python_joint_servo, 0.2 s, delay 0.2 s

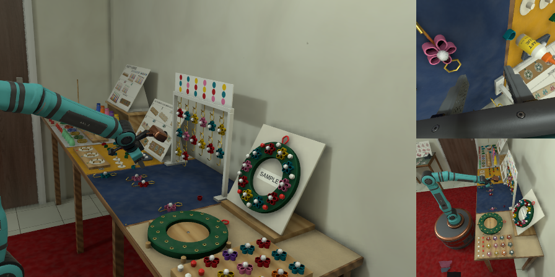R joints -17 -5 121 34 30 -6, 654 244 73, 49 44 -75, -10 89 45, 56. Base. Camera 91 -1139 601, 54 80 -26, 84 -54 6
arm.servo_j([-0.293, -0.094, 2.115, 0.591, 0.525, -0.110])
arm.gripper.move(0.056)
base.move(0.000, 0.000, 0.000)

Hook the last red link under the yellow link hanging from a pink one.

arm.servo_j([-0.347, -0.106, 2.060, 0.455, 0.876, 0.149])
